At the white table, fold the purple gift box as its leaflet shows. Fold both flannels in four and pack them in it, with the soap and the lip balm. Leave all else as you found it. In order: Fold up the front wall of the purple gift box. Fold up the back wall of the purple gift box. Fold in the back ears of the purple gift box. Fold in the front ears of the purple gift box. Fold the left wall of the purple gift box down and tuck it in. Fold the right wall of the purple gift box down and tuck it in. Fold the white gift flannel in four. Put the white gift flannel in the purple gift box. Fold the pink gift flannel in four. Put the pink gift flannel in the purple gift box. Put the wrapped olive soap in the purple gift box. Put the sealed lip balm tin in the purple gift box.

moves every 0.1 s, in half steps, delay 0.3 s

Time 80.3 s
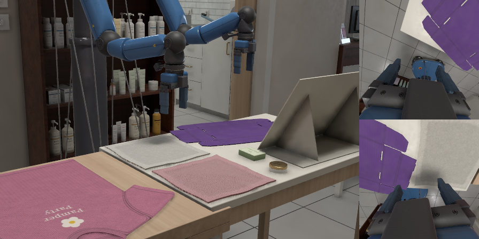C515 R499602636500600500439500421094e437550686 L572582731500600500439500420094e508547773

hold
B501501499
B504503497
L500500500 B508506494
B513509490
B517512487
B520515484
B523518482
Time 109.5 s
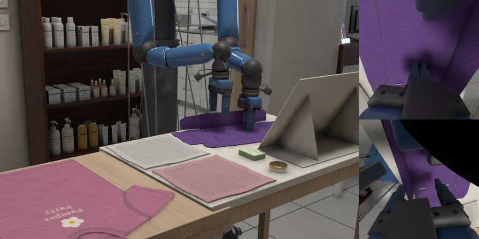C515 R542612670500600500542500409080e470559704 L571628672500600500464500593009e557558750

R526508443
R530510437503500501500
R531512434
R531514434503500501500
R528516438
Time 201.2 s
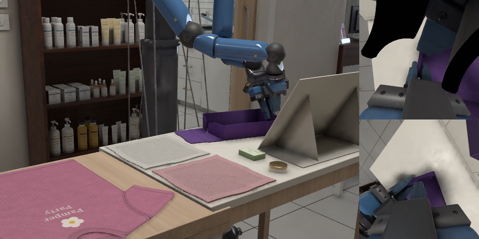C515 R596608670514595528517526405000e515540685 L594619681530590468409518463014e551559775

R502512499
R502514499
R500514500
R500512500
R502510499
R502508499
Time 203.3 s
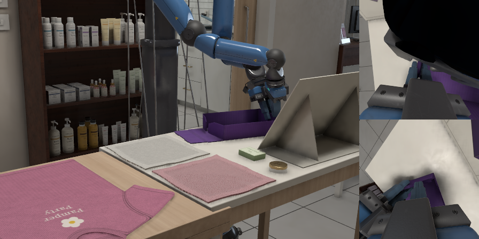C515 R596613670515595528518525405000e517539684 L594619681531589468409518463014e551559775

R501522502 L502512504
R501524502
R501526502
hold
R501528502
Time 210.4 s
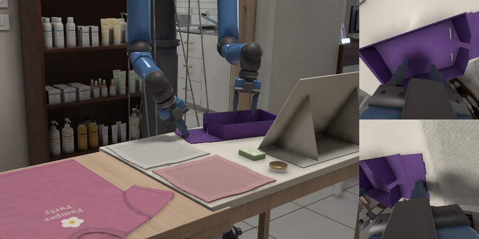C515 R511627646546586520421550466000e463559710 L564612669492600496401492511058e557558750

L450492479494532505500
L450492479494532505505
L452492479494530505500
L452494479494530505500
L456496481494530505500
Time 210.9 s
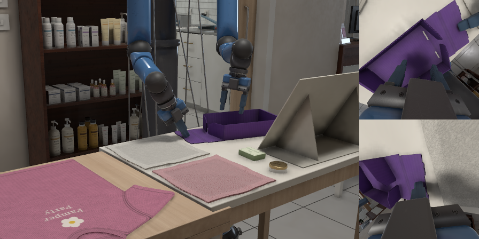C515 R511627646546586520421551466000e464559709 L551608663486599493410490542068e556557747

L458498482493530503500
L458500482493530503500
L460504481490530502503
L461506483490532502500
L461508483490532502500
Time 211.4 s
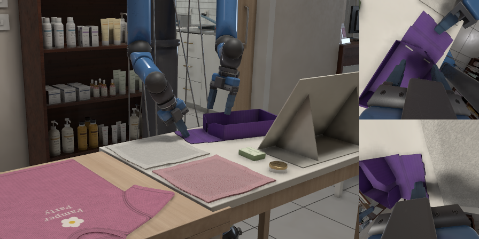C515 R511627646546586520421551466000e464559709 L539607658480598491426491567068e554556743

L464510484490530502500
L469514486492526502503
L477516489494522501503
L485516492496516502503
L493520494496510502503
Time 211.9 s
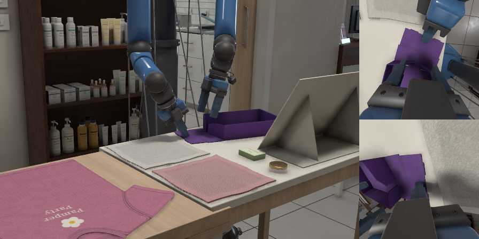C515 R511627646546586520421551466000e464559709 L528609653475596489449497586068e552555739

L497528499
L500534500500502500500
L500536500500502500500
L499534498499502498500
L500528500499502498500
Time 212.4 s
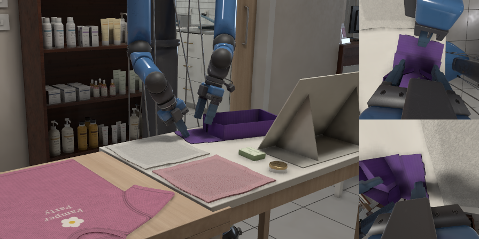C515 R511627646546586520421551466000e464559709 L525616652473596489459499591071e551555738

L504518500499502503500
L511510504498500505500
L519508507496500506500
L526508508496500506500
L529506510497500508500
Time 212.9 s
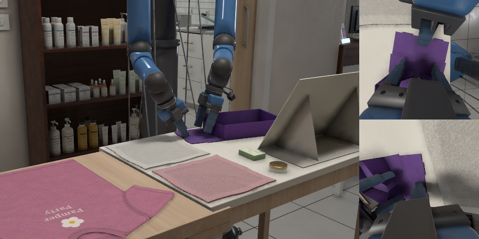C515 R511627646546586520421551466000e464559709 L526623652472595489461500592071e551554737

L533504513497500508500
L533504513497500508500
L532504511497500508500
L530504512495500509500
L529502510496500511500
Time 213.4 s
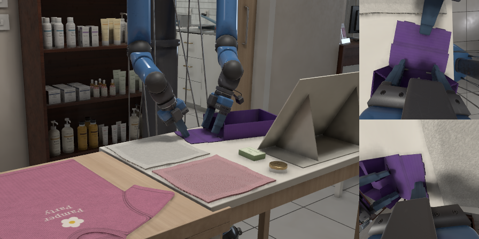C515 R511627646546586520421551466000e464559709 L533624655466593485461500592071e554556742

L529502510496500511497
L529502510496500511500
L524504509497500508500
L516504506498500505500
L508508503
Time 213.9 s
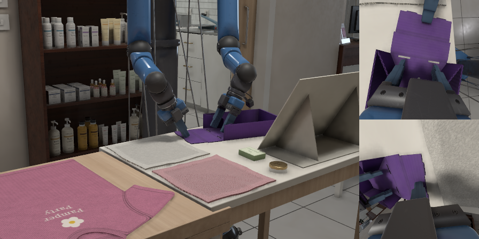C515 R511627646546586520421551466000e464559709 L542625659457588482461500592071e557557747

L503512501
L502512499
L501512497
L502514499502500499503
hold
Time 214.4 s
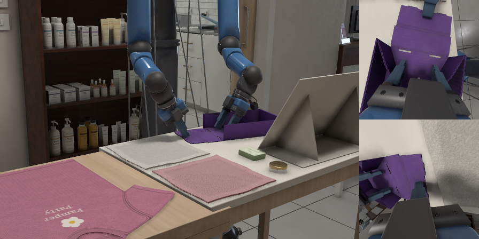C515 R511627646546586520421550466000e464559709 L545626660454587480461500592068e558557748

hold
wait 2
R500498500500500504510
R498490501497502508516
R499484498496502511500
R501484497495500513524
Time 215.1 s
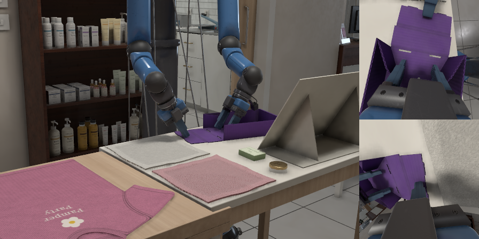C515 R511627646547586520421551466000e464559709 L545626660454586480461500592069e558557748

R501492497494498516500
R502502499493500519511
R504506500491500524500
R506504499491500527511
R508504498490500525500
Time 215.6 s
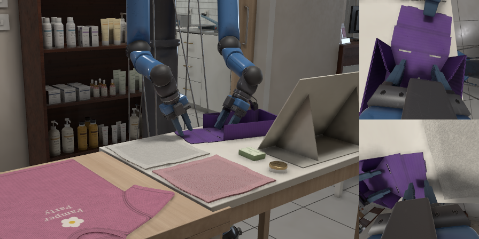C515 R511624646537592516416540464027e463559711 L545626660454586480461500592069e558557748

R507504501490500525511
R506504499492500520500
R505506497495500513500
R504510498497500508500
R500512500498500505500
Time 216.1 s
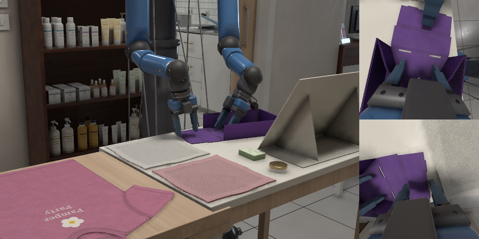C515 R512625647515599506409516461060e462559710 L545626660454586480461500592069e558557748

R500514500
R501512497
R504506498
R504502500
R507502501
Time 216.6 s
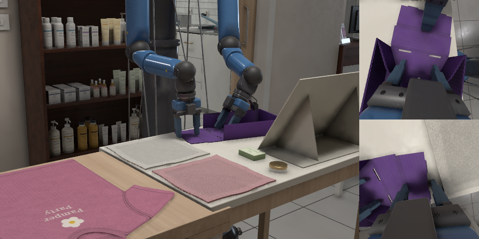C515 R512627647507600503408507461060e462559709 L545626660454586480461500592069e558557748

R510502502
R510502502
R509502500
R506502499
R506500499
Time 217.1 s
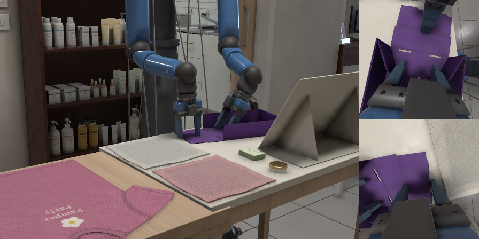C515 R514628647507600503408507461061e463559709 L545626660454586480461500592069e558557748

hold
R506498499
R506496499
R504494500
R504494500
R504494500
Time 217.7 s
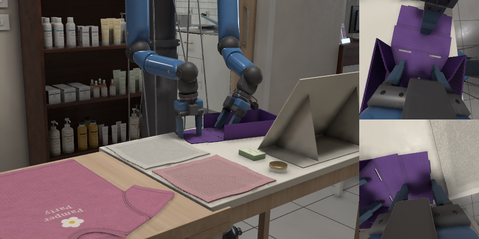C515 R514628648506600502408507461062e463559709 L545626660454587480461500592069e558557748

R504492500
R504492500 L499512498500500500500
R506492499
R506494499
hold
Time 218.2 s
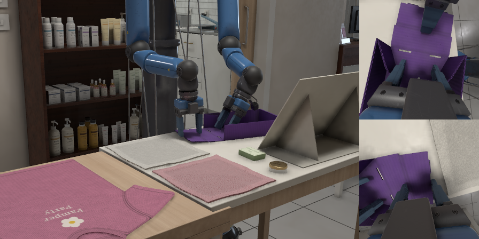C515 R514626648507600502408507461061e463559709 L545626660454587480461500592069e558557748

hold
hold
R504496500
R506490499
R507486501
R509482500
